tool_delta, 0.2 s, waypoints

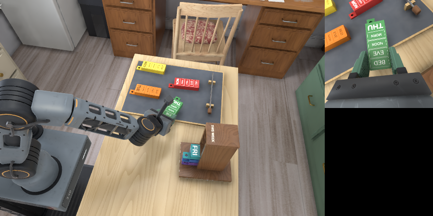R 24 747 468, 44 60 67, 85 -3 -53, 45. Base. Camera 809, 1 83 56, 100 -1 0

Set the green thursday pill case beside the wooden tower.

R474517475516498489492 B500500500
